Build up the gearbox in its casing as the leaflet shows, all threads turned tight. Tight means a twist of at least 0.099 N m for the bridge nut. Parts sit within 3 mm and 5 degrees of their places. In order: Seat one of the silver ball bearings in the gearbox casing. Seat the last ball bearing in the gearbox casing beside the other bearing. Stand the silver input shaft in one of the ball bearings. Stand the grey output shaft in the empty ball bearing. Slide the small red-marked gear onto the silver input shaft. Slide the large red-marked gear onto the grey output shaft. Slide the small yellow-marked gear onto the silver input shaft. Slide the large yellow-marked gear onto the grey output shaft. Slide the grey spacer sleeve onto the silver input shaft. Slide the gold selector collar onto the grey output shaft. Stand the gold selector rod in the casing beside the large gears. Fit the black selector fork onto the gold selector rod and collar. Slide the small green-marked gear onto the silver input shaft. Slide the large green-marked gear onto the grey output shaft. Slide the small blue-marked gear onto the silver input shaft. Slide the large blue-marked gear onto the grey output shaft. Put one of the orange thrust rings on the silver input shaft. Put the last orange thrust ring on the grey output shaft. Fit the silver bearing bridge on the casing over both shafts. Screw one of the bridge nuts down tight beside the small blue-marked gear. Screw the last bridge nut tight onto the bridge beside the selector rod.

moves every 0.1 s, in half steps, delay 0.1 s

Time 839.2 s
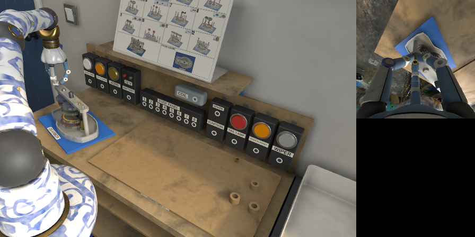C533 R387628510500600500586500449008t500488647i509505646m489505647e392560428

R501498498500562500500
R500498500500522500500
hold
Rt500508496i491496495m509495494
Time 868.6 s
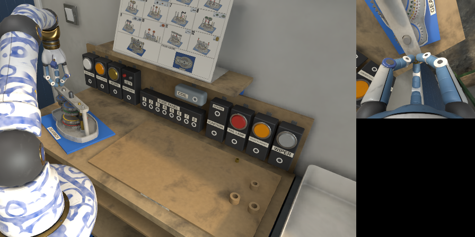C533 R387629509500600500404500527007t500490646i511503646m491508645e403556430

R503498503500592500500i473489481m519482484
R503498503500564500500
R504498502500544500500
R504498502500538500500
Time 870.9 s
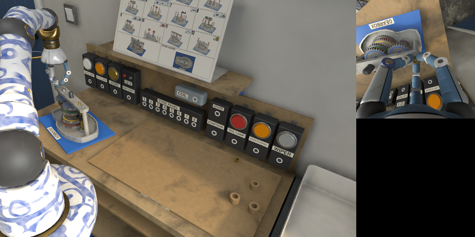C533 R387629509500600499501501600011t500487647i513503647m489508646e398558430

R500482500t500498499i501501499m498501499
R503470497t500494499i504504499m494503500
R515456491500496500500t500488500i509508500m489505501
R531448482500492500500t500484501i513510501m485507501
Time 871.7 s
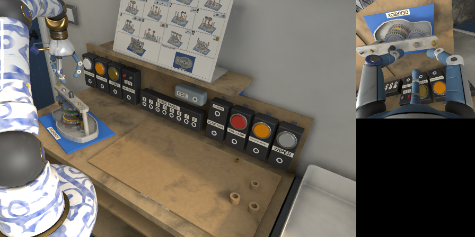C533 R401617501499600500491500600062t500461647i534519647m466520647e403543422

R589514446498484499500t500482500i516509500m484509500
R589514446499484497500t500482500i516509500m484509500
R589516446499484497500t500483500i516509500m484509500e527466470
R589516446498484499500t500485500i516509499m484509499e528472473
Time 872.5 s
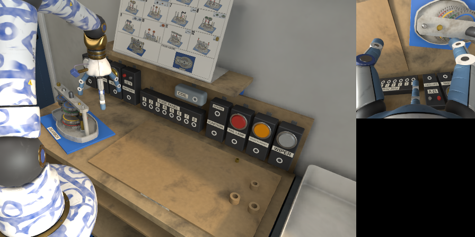C533 R439624477500600499468501595142t500420647i571541646m429541646e419526408

R589516446499484497500
R588514447500484500500
R588516447500486500500
R589516446498486499500
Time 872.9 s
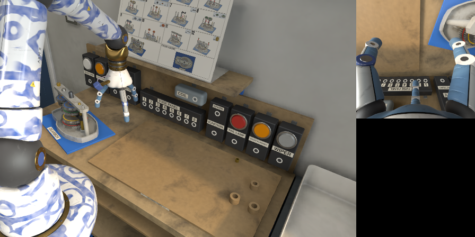C533 R461628464500600499455501589142t500418646i571541646m429541646e429523403

R589516446498484499500e530500495
R588516447499484497500
R588516447499484497500
R589516446498486499500
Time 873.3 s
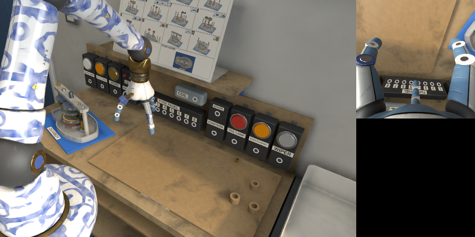C533 R481632452501600499444502583142t500418646i571541646m429541646e437523402

R591516446500486500500
R590516448501484498500
R589518446499484497500
R590518448498484499500
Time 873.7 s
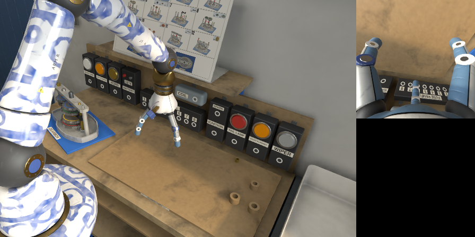C533 R498635442501600499436501577142t500418646i571541646m429541646e445524401

R591516453500486500500
R593516452501486498500
R592516453499484497500e552526500
R595516459499484497500e556532501
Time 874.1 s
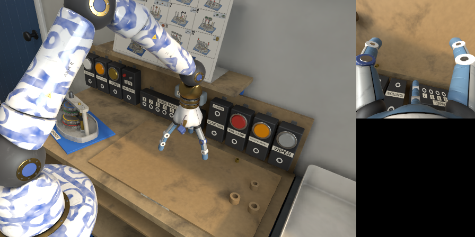C533 R518639431501600498428502569142t500418646i571541646m429541646e458528400

R596516466501484498500e561538499
R599516469501484498500
R602516479501484498500
R603516492499486497500
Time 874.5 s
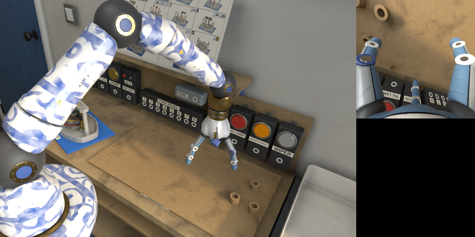C533 R539643423501600498419502559142t500418646i571541646m429541646e471537399

R603518507499486497500
R595522517501486498500
R578528516501486498500
R555530514501490498500
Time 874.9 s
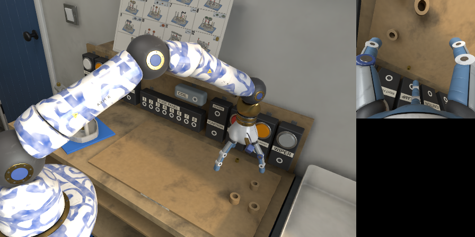C533 R562648425501600497413502549142t500418646i571541646m429541646e489558399

R529526509
R510520506501498498500
R503510503
hold
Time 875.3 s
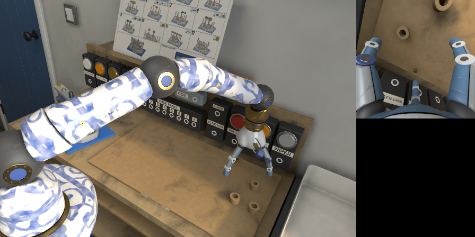C533 R566652426501600497412502547142t500418646i571541646m429541646e493565399

hold
hold
hold
R501522507
R501542513
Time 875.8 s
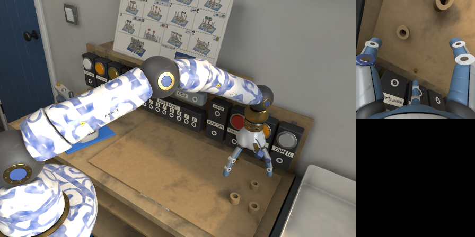C533 R566653426502600497412503547142t500418646i571541646m429541646e493565399

R501540513
R499526508
R498520504
R499518502
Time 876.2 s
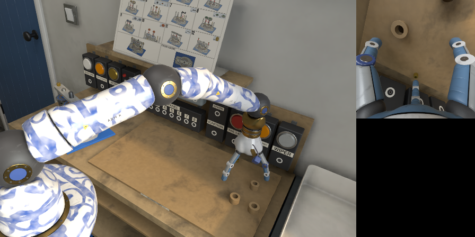C533 R566661428502600497412503547142t500418646i571541646m429541646e494571401

R501510498
R501502492
R502500486
R502500479
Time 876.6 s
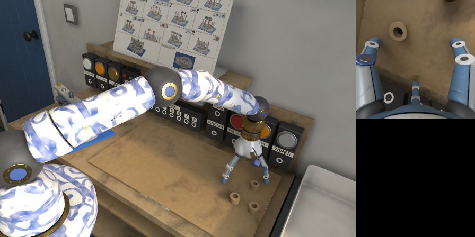C533 R566662427502600497412503547142t500418646i571541646m429541646e494572400

R503498477
R503498477
R503500477
R501500477
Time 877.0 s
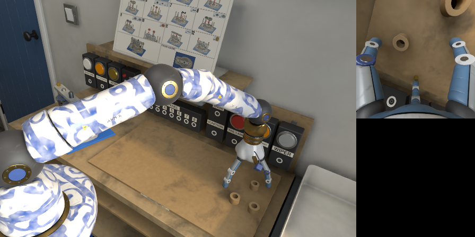C533 R567662423502600498412503547142t500418646i571541646m429541646e495570398

R503498477
R502498479
R502500484
R501500492
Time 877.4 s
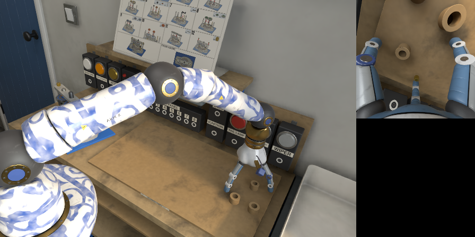C533 R567662418502600498412503547142t500418646i571541646m429541646e495567396

R501494498
R498486504
R498474504
R499468502
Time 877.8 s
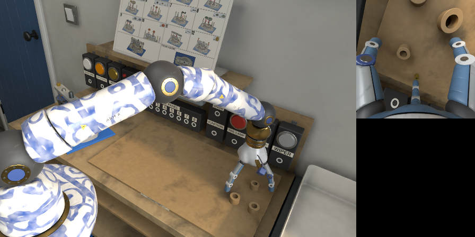C533 R567660418502600497412503547142t500418646i571541646m429541646e495566396

R500476500
hold
hold
hold
hold
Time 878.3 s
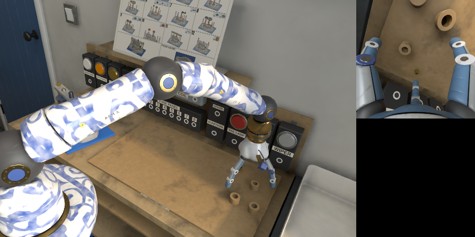C533 R567657418502600497412503547142t500418646i571541646m429541646e494564396

R500494500503510499500t500507500i495497500m505497500
R499490502503520499500t500513500i490494500m510494500
R499490502503522499500t500512500i490494500m510494500e494496509
R500494504503522499500t500509500i490494500m510494500
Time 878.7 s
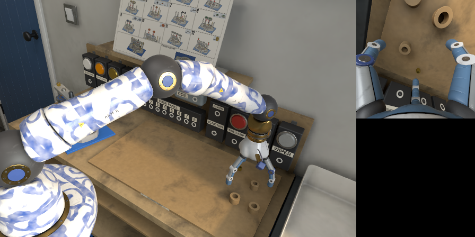C533 R567655418502600499416503555129t500428646i563536647m437537647e494563396

R500494504503522499500t500506500i490494500m510494500
R498496504503524499500t500504500i490494500m510494500
R498496506503524499500t500505500i490494500m510494500
R500498506503522499500t500506500i490494500m510494500
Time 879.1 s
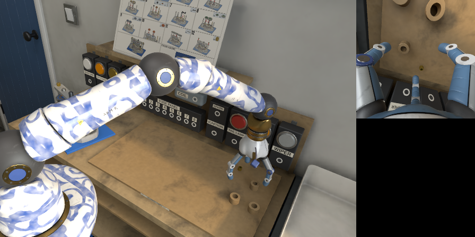C533 R567654419503600500429502570102t500437647i550528647m450529647e492562397

R500498506502522501500t500508500i490494500m510494500
R500498506502522501500t500509500i490494500m510494500
R499498508504524500500t500509500i489494500m510494500
R499500508504524500500t500509500i489494500m510494500
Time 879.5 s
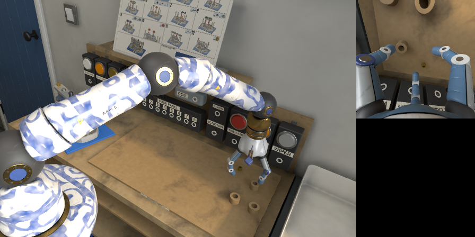C533 R567654421503600501440501580080t500446647i539522647m461523647e492562398

R499500508503522499500t500508500i489494500m510494500
R498498510503522499500t500511500i489494500m511494500
R497498512502522501500t500512500i489494500m511494500
R500498511504522502500t500512500i489494500m511494500
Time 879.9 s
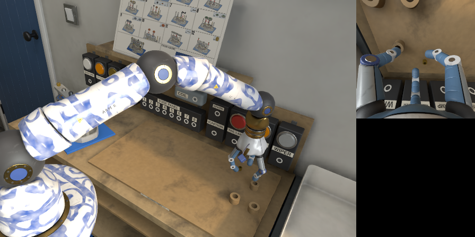C533 R566654423504600503457499590048t500461647i524514647m475515647e491562399

R500500511504524500500t500512500i495497500m505497500
R500500511503524499500t500512500i495497500m505497500
R499500513502522501500t500512500
R498500514504522502500t500502499i494496498m506496498
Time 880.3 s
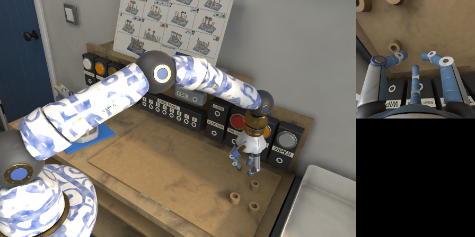C533 R567654426505600505473497596027t500476647i517510647m482510647e491563401

R498498514504522500500t500508496i487492493m514492493
R498498514504522500500t500502500i500500499m501499500
R498498514504524502500t500508498i494497497m506496497
R498500514502524501500t500513495i488493492m512493492
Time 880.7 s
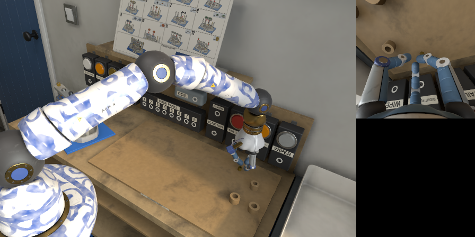C533 R566654429505600507488494599013t500481645i511506644m489506644e490563401

R498500514502522501500t500499502i506503503m494503503
R498498516504522502500i510506505m490506505
R498498516504522502500
R498500514504520502500
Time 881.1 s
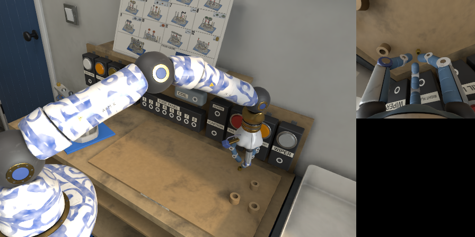C533 R566653432505600508506492600017t500482646i514508646m486508646e490564403

R499500508502512501500
hold
R500498500500502500500
hold
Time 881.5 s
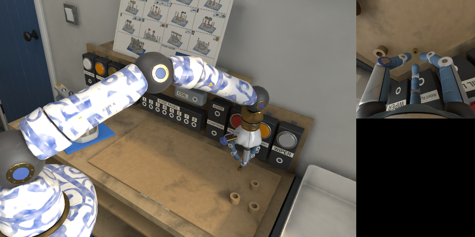C533 R566653434506600508513491599022t500481647i516509646m484509647e489565404

R500500500
hold
hold
R500510500
R498520499
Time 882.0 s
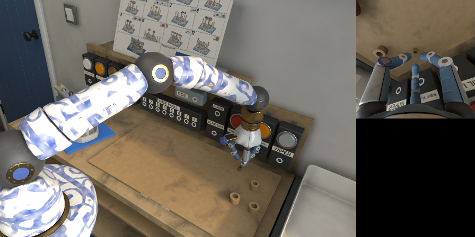C533 R566654434506600508514491599022t500481647i516509646m484509647e489565404

R500528500
R500530500
R500528500
R499522502e499514508
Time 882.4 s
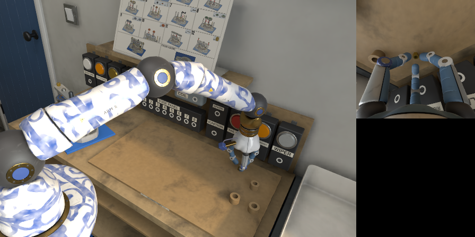C533 R566660434505600508514491599022t500481647i516509646m484509647e490568404

R499512502
R500506500
hold
hold
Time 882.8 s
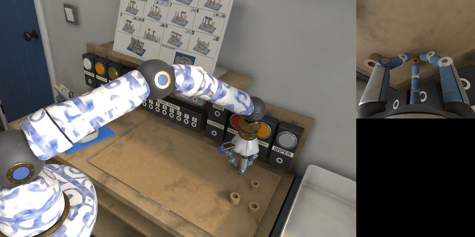C533 R566662434506600508514491599022t500481647i516509646m484509647e490570405

hold
R500500500
Rt500504499i498499500m502499500
Rt500506499i496498500m504498500
Rt500506500i496498500m505498500
Rt500504500i496498500m505498500
Rt500504500i496498500m505497500
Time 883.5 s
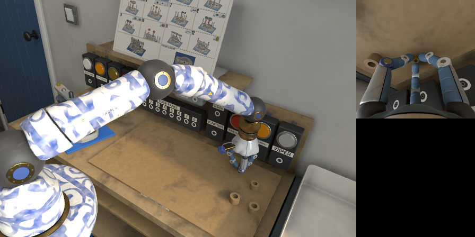C533 R566663434506600508514491599014t500486646i514508647m487508647e490570405

Rt500505500i496497500m502498500
Rt500503499i496498498m504498498
Rt500506497i492496495m508495495
R500500500t500506496i492495494m509495494
R500488500
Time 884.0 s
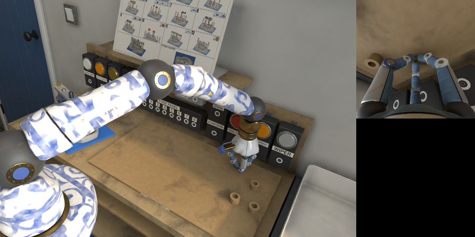C533 R566663434506600508514491599009t500489647i512507647m489507647e490570405

R496476498
R483462493i492496496m507496496
R466454484500498500500
R439456471
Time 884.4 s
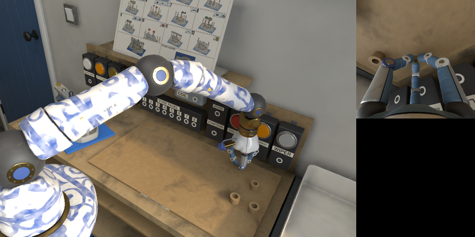C533 R564658433506599508514491599009t500489646i512506646m489506646e489565405

R414466461500498500500
R400472470
R395474483499498502500
R395476498
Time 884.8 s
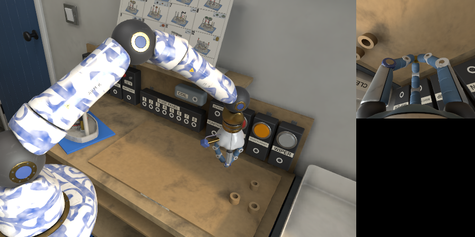C533 R547650427507599510513490599009t500489646i511507646m489506646e476545403

R396474512497496501500e426446500
R396472522e426452502
R396472527e428456497
R399472530498498504500e431462494
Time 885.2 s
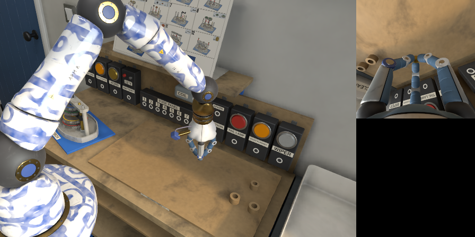C533 R525645429507599509510490599009t500489646i511507646m489506646e461532402

R398472534
R400472539499498502500
R402470538
R402470540499498502500
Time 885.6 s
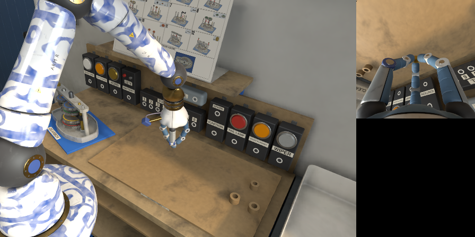C533 R503639436506599509509490599009t500489646i511507646m489506646e446523399

R402472540499496502500
R404472541
R404472541499498502500
R404472541
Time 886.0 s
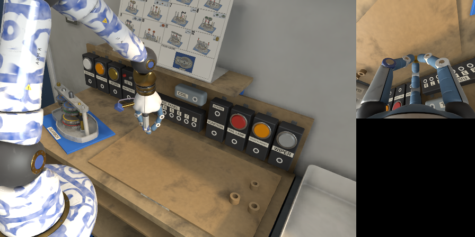C533 R482632445506599509507490599009t500489646i511507646m489506646e433518394

R404472541499498502500
R404472541
R404472541501498503500e463496489
R404472541
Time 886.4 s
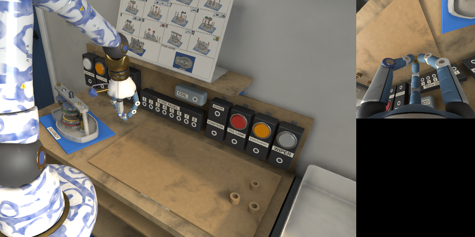C533 R461626454506599509506491599009t500489646i511507646m489506646e425516390

R402472540500496500500
R401474542
R404482539
R417494533499498502500i493496497
